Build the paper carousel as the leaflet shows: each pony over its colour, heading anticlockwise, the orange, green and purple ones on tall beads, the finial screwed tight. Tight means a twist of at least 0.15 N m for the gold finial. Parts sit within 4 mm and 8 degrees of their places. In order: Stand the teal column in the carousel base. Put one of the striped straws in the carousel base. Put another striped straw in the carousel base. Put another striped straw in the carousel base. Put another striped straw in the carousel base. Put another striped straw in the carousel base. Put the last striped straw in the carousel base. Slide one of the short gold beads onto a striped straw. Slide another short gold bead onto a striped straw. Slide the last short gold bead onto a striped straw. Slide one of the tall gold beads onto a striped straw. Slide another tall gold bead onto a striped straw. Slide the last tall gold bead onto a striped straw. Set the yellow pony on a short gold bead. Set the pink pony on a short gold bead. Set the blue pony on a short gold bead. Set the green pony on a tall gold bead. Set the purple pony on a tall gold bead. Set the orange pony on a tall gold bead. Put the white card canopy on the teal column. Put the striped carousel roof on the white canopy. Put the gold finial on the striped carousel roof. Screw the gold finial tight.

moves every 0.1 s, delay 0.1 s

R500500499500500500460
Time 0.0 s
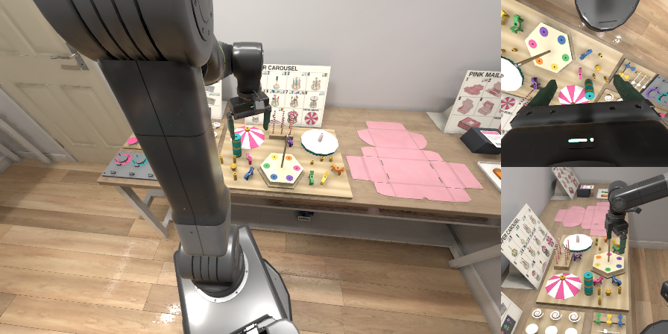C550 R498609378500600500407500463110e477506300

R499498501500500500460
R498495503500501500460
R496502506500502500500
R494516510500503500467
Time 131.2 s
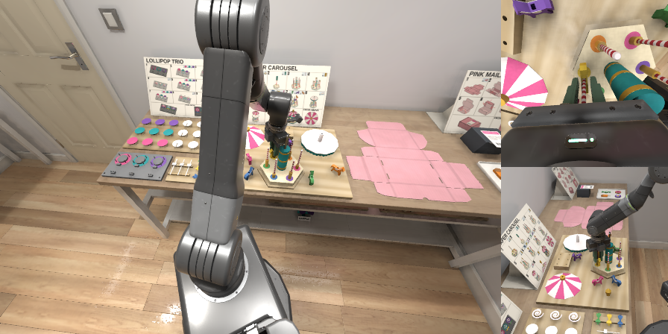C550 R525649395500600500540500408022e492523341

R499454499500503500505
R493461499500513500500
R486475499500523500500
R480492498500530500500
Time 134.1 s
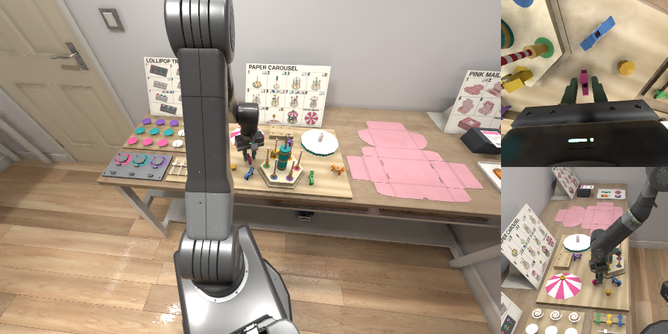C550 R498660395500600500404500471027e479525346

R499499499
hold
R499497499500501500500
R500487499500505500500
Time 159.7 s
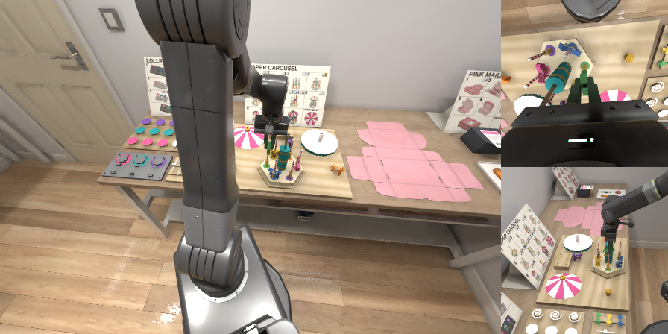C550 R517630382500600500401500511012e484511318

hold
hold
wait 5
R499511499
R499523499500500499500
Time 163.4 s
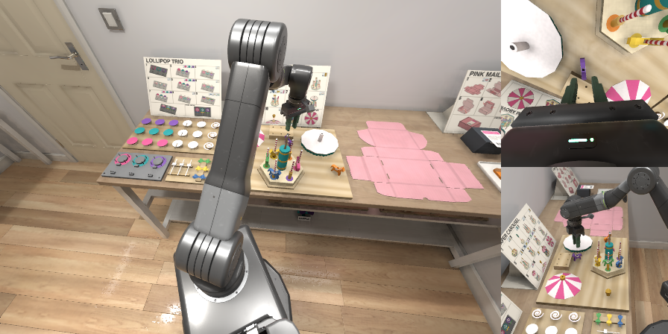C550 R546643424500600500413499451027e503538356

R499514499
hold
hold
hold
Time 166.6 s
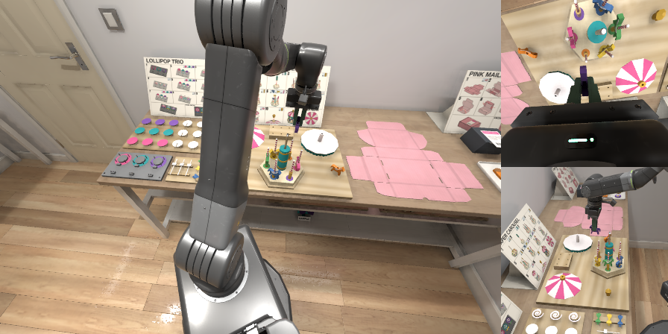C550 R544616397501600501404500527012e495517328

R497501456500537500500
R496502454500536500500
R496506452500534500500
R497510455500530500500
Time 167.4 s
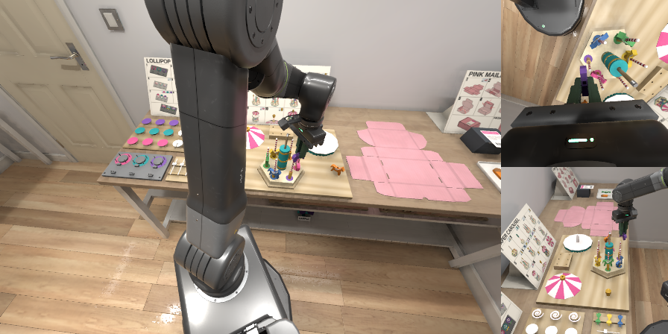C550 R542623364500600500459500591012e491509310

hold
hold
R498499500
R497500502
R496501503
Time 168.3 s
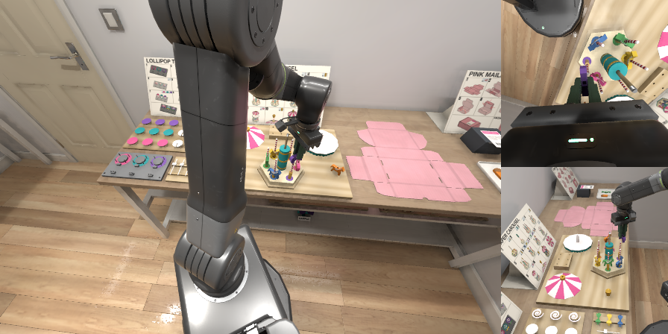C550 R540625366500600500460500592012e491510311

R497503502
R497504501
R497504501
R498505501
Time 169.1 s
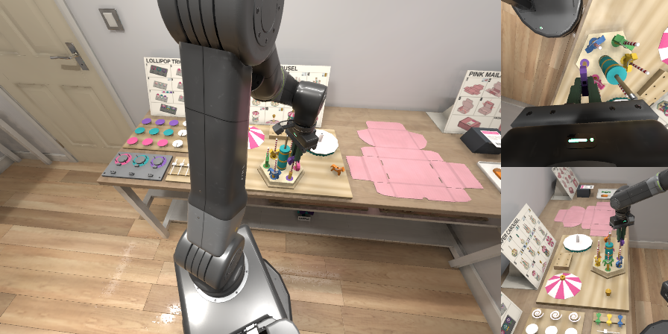C550 R539629367500600500460500592012e492511314

R499505500
R499504500
hold
hold
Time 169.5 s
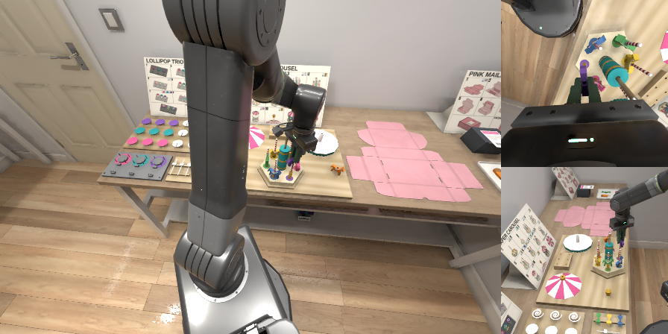C550 R539631367500600500460500592012e492511315

hold
R500511499
R500523499501501500500
R499530499
R499529499
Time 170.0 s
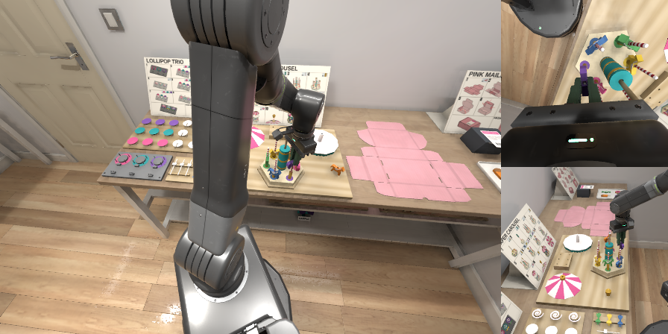C550 R539636367500600500460500592012e494513318

R499522500
R499514500500500499514
R499506499500500499510
R499501499500500500500
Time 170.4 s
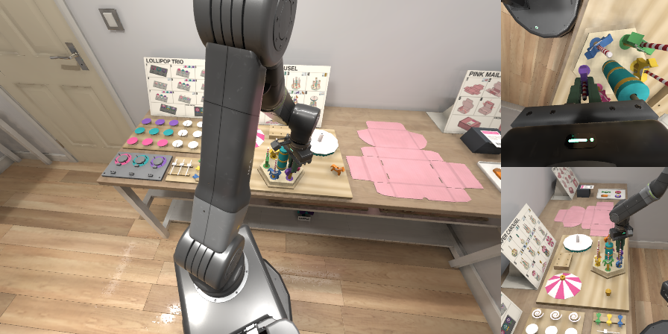C550 R539646367500600500461500592012e497516324

hold
hold
hold
hold
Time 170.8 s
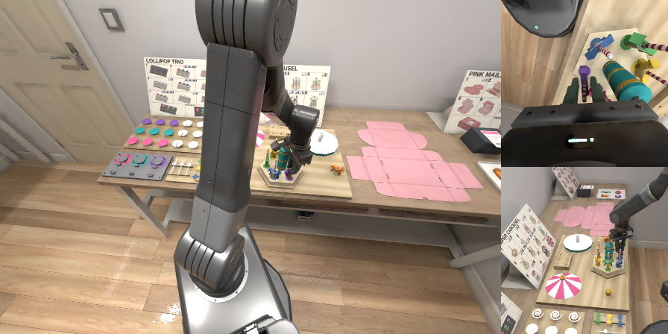C550 R539646367500600500461500592022e498516325

hold
R499488499
R499475499
R499463499
R501457499
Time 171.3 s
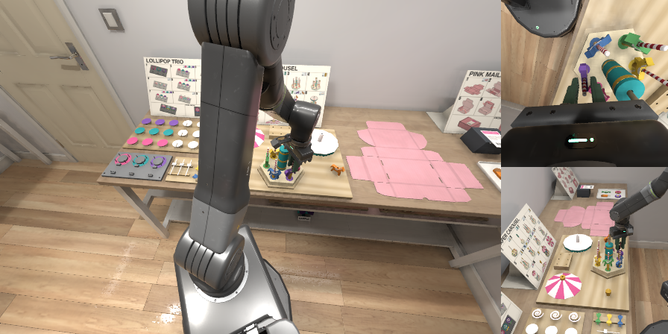C550 R539641367500600500461500592022e496514321

R506461501500504500500
R514471502500510500505
R527486506500516500500
R539499509500522500500
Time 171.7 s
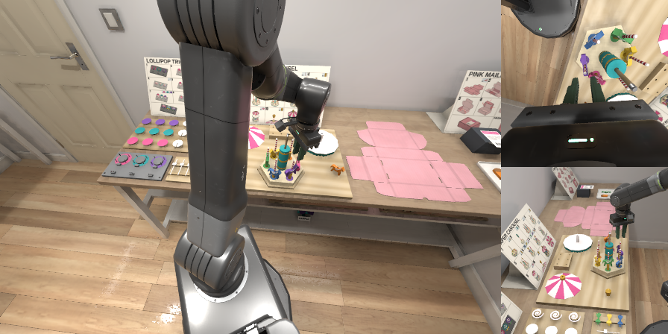C550 R542625368500600501467499594022e492511313

R546509510500528500500
R548515510500532500500
R548519510500534500500
R547521510500535500500
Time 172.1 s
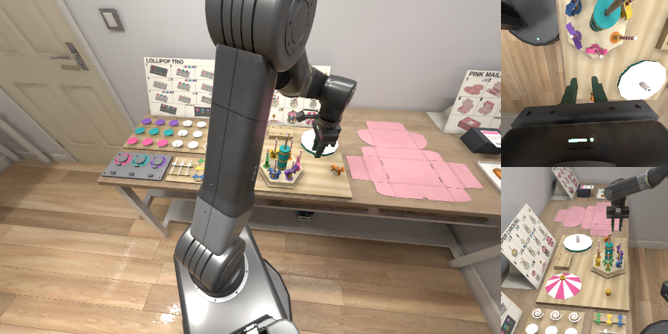C550 R561628371500600500506500600027e503516321

R546523510500535499500
R544525509500533499500
R541528509500528499500
R536529508501523499500
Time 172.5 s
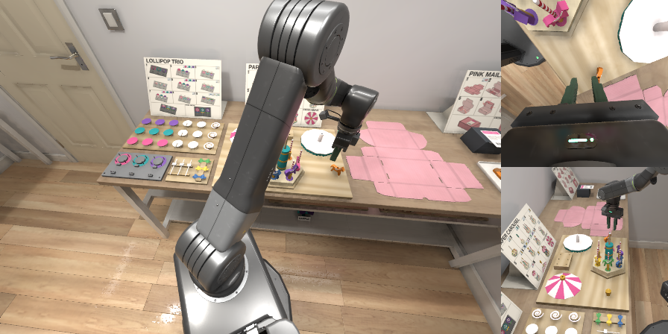C550 R581638375500600500554500584027e519526331

R524527505501515499500
R512521502500508499500
R504511501
hold
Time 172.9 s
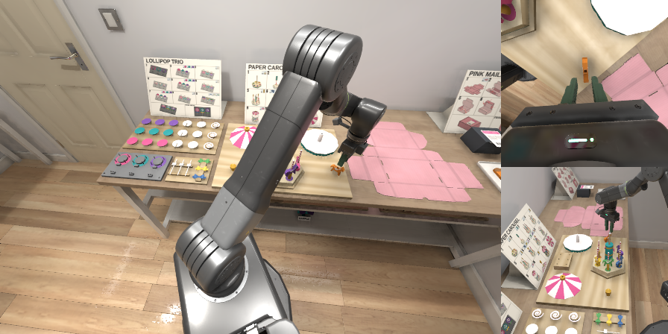C550 R592649378500600500573500568027e529536337

R499500500
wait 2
R499499499
R499503499
R499509499
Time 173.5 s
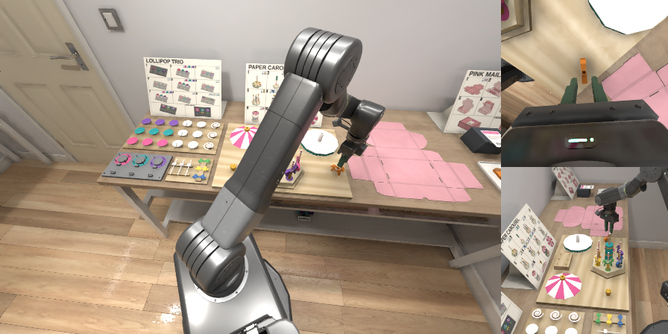C550 R593650378500600500573500568027e529537338

R499515500
R499518500
R499516500
R499512499
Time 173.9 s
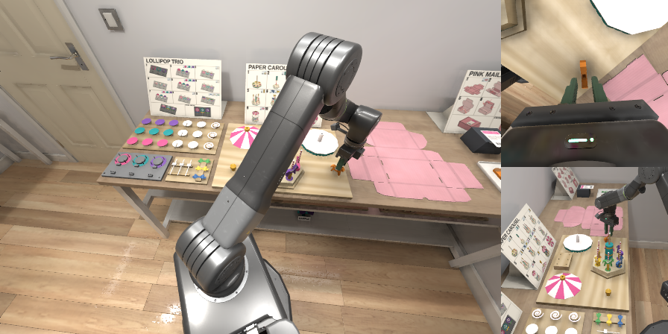C550 R593656378500600500573500568027e531539340

R499507499501500500482
hold
R500500499500500500500
hold
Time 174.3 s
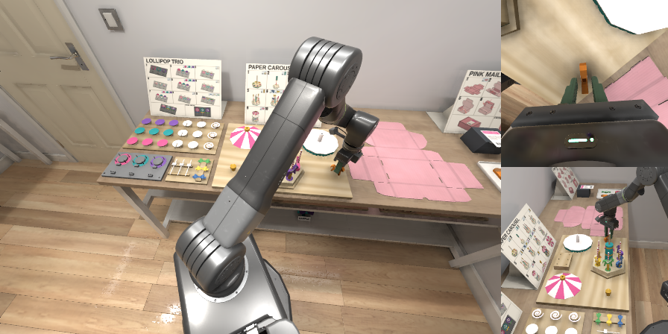C550 R592660378500600501573499568021e532541340

hold
hold
R499494500500498500500
R498484500500494500500
R496474501500485500500
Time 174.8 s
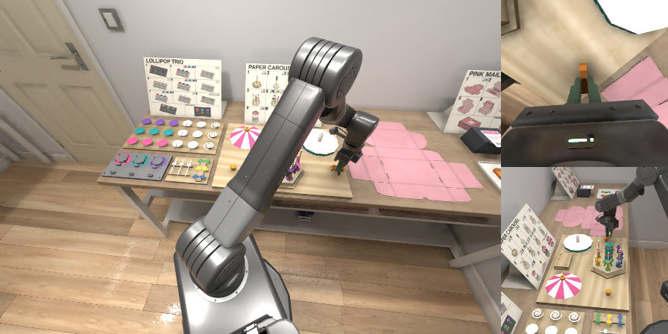C550 R593659378500600500573500569011e532541340

R493469502500474500500
R489470503500467500500
R486473504500465500500
R484477505500464500500
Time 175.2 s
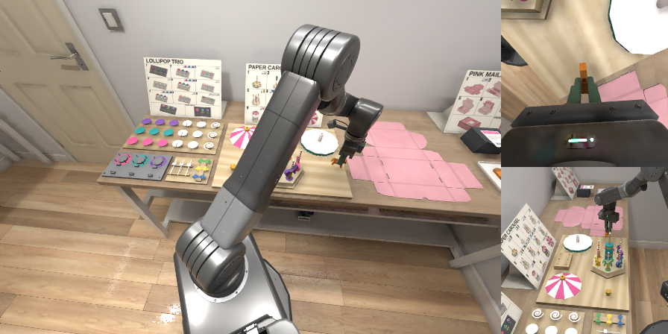C550 R590647379500600500545500589011e527535337

R484481506500464500500
R483483506500464500500
R483485506500464500500
R483486506500464500500
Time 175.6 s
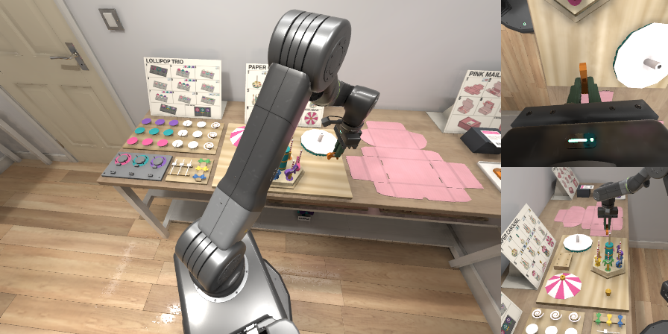C550 R583639382500600501493499600012e520530335

R483487506500464500500
R482488506500465500500
R482489506500465500500
R483489506500464500500
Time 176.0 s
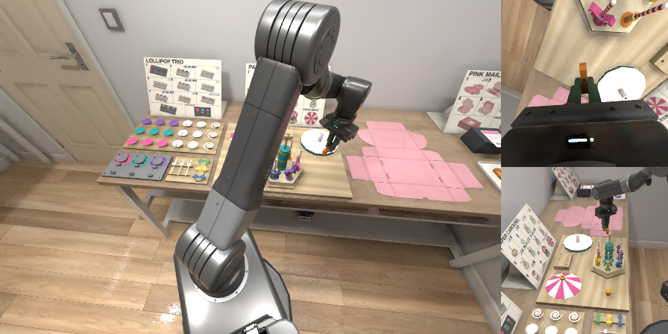C550 R576634385500600501443500582012e515526334

R482490507500464500500
R481491507500464500500
R481491506500464500500
R481491506500464500500
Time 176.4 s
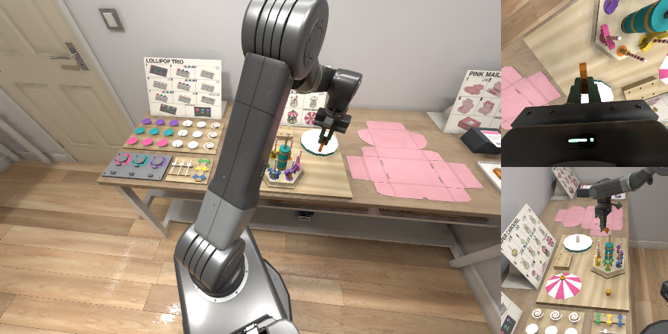C550 R569629388500600501409500541012e510524333

R480490507500464500500
R479490507500464500500
R479491507500465500500
R478491508500465500500
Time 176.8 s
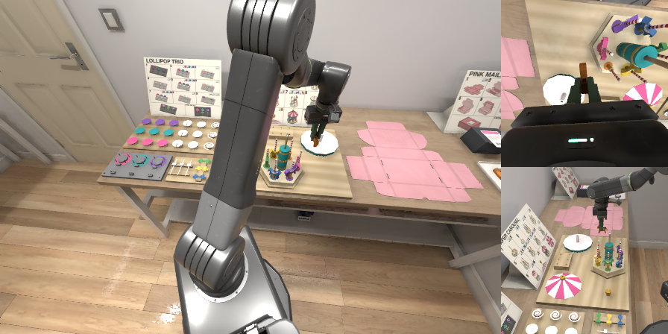C550 R560626391500600500401500488012e505521332

R476491509500464500500
R473492509500465500500
R471494510500467500500
R474498510501474500500
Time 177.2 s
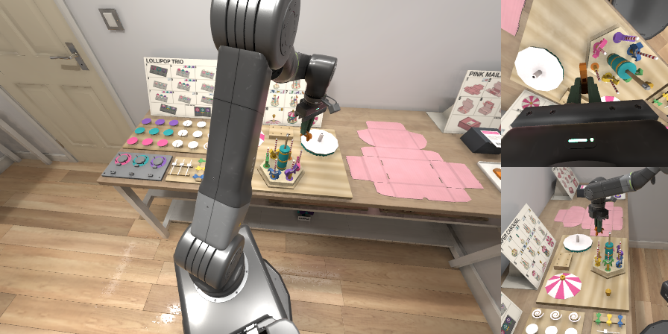C550 R550622395500600500421500439012e500519331

R481504507501484500500
R489506503500492500500
R495504500
hold
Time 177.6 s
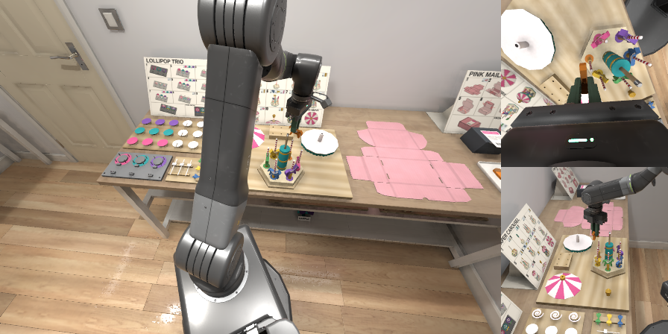C550 R542623399500600500440500420011e496519332

hold
hold
R499499498
R498500497
R498500495
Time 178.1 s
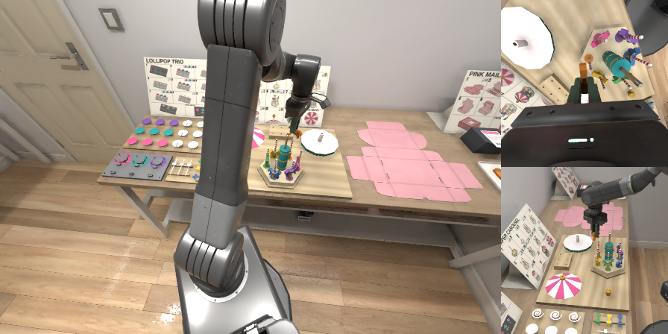C550 R542624399500600500441500420012e496519332

R498501494
R498502494
R498502495
R498502496
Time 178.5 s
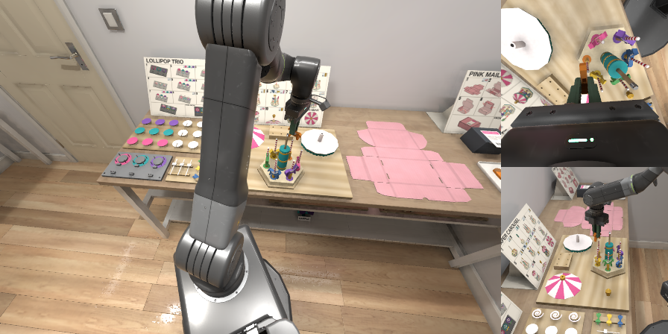C550 R541625397500600500441500420012e496518331

R498503496
R498504496
R498504497
R499504498
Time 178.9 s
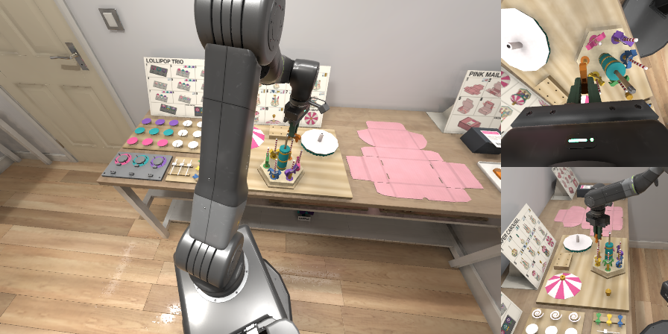C550 R541626396500600500441500420012e496518331

R499504498
R499505499
R499505499
R500504499
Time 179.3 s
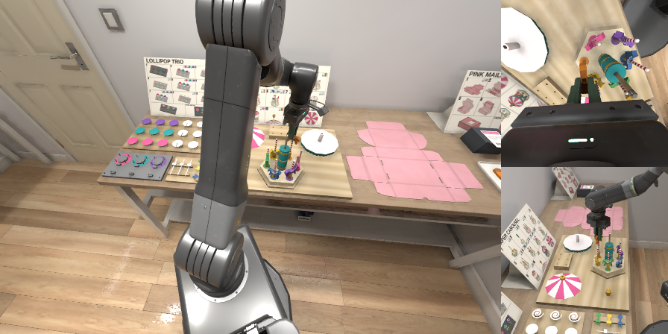C550 R540628395500600500441500420012e496519332

R500504499
R499503499
R499501499
hold
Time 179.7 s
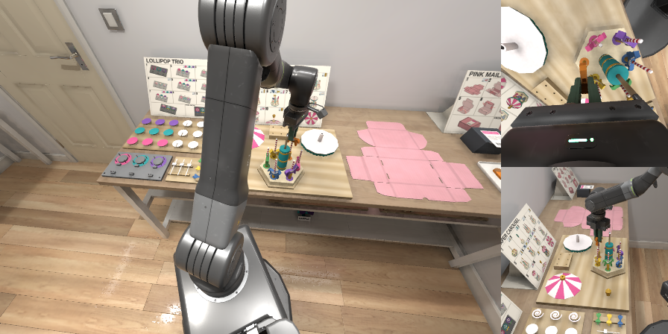C550 R540630395500600500441500420012e496519333

hold
R499511499
R499523499
R500530500
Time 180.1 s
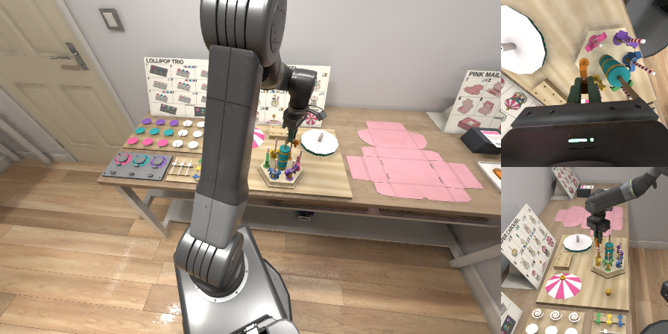C550 R540634395500600500441500420012e497520334

R500529500
R499523499
R499514498501501500510
hold
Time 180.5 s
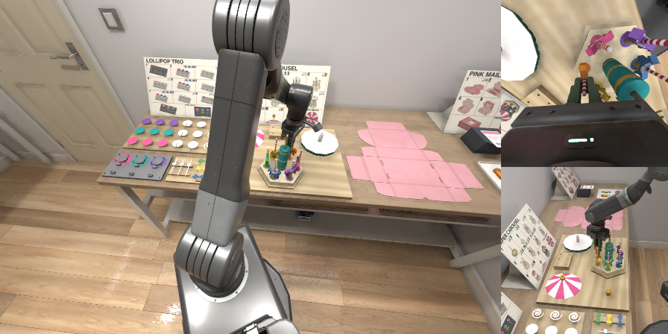C550 R540645395500600500440500420012e499524340

R500500499
hold
hold
hold
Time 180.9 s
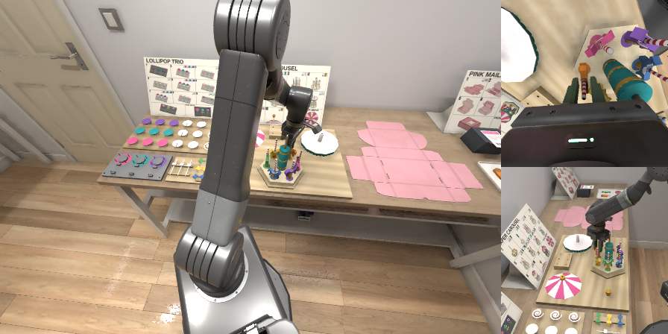C550 R540646395500600501440500420021e500524340

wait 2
R499489499
R499477499
R500464499
R500457500
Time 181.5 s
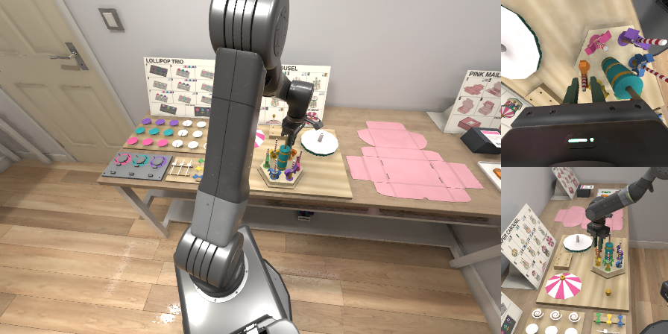C550 R540640395500600501440501420021e498523338

R503460502500501500500
R509469505500504500512
R520482513499507500500
R530494521499509500500
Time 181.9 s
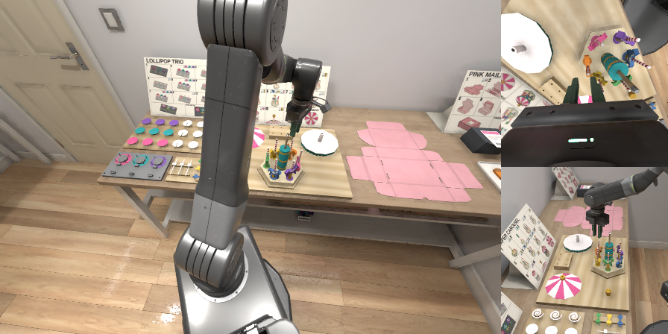C550 R544624397500600501437501423022e496519332

R536504526500511500500
R539510527501513500500
R539514526500515500500
R538517526500516499500
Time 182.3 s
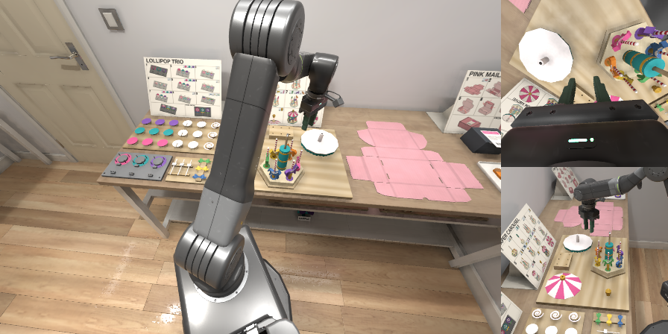C550 R560627408500600500424500435033e505527341

R538519526500515499500
R537520525501514500500
R535523523501512500500
R530524521500510499500
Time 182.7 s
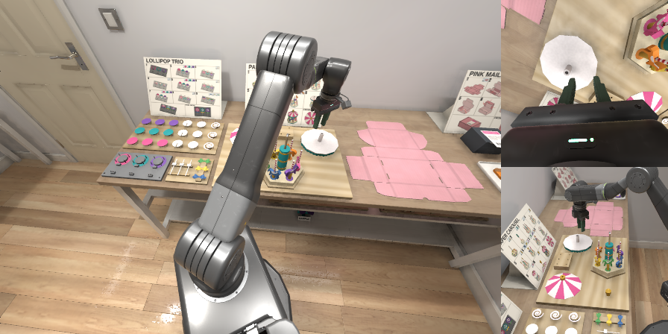C550 R576635419499600500412500453033e517542353

R520523514500506499500
R511518507501503500500
R504509502
hold
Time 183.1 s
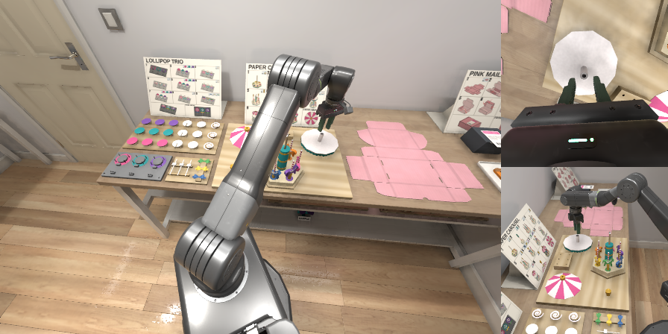C550 R584644425499600500408499461033e524555360

R499499499
hold
R500500499
R500506499
R499514499
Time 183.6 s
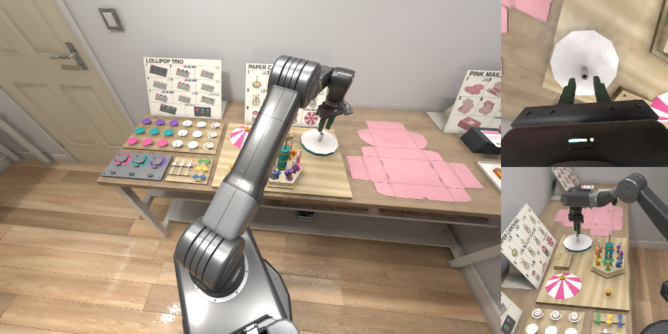C550 R584645425500600500408500461033e524556361

R499519499
R499520499
R499516498
R499511498
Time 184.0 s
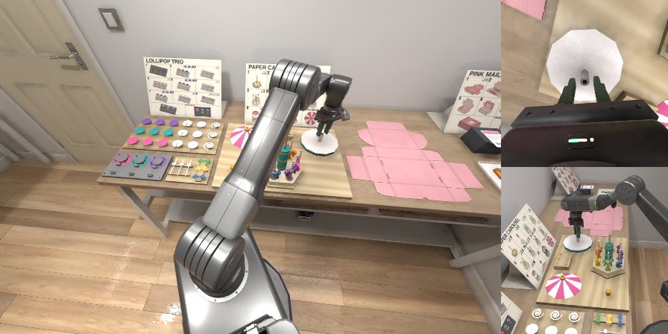C550 R584653425500600500408500461033e525559362

R500504499
hold
hold
R499499499500500499479
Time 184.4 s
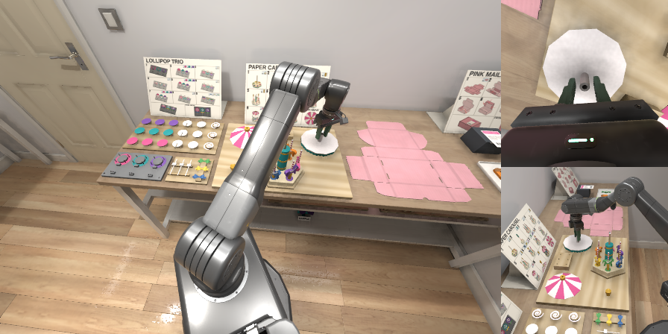C550 R584656425500600500408500461033e526560363

hold
R499499499500500500500
hold
hold
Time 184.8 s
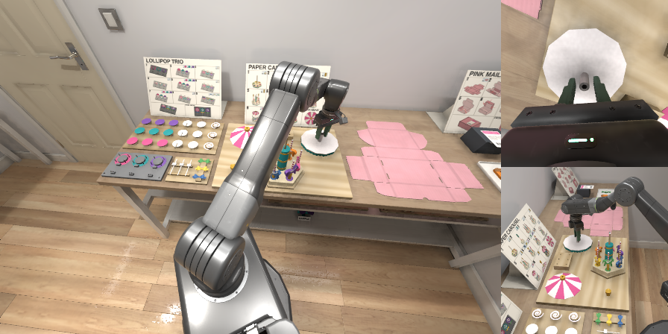C550 R584656425500600500408500461033e525560363

hold
R500496499
R500486499
R499474498
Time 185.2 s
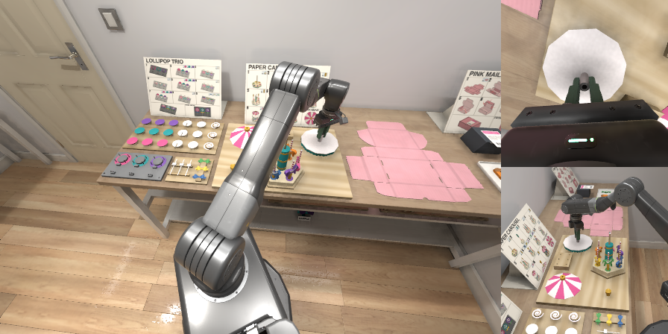C550 R584656425500600500408500461017e525560363

R496460496
R493451493500499500500
R488447489
R484448486
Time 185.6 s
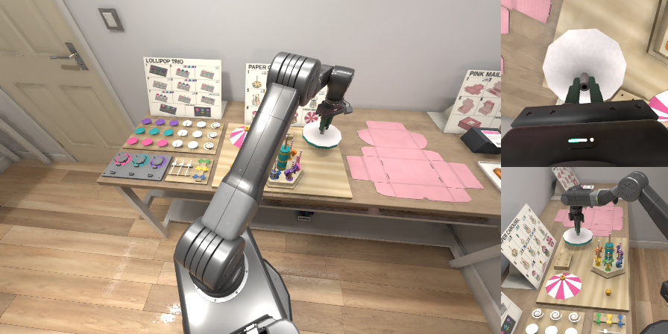C550 R583640424500600500408500460017e522552359

R480451482500499500500
R476454478
R472457475
R470460473499499501500
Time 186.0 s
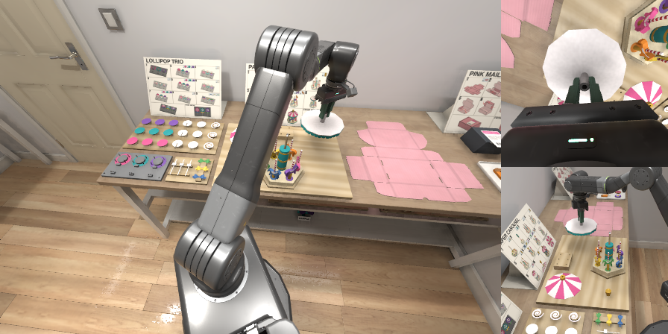C550 R574619417501600501409501459017e515537349

R468464471
R466468470500499500500
R464470469500499500500
R463471468
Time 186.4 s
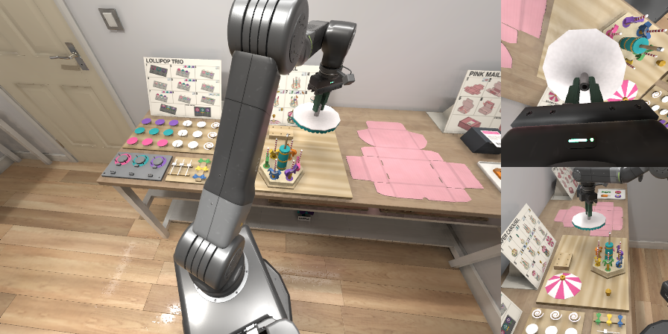C550 R561604405500600500409501458017e504523335

R463473467500499500500
R462475467
R463477468499499501500
R465482470499499501500
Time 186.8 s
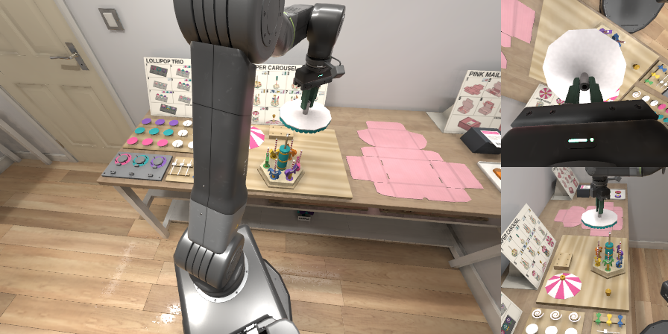C550 R545593392501600501410501457017e492512318

R472493476
R481505483
R491521492
R497533498
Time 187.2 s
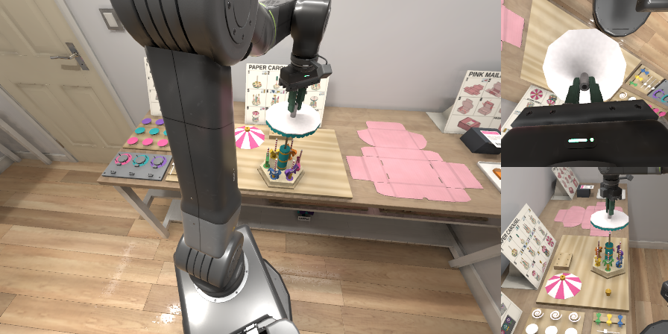C550 R533589382500600500410500456017e485508306

R499533500
R499525500
R499513499
R499504499
